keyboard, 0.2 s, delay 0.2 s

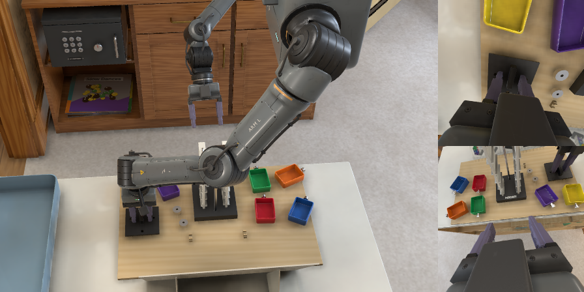R -21 1293 1359, 11 71 -70, -99 0 -16, 74. L -210 1411 1081, 0 100 -1, 100 0 9, 36. Base. Camera 1449, 1 72 70, 100 -1 0

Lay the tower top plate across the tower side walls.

L> x36
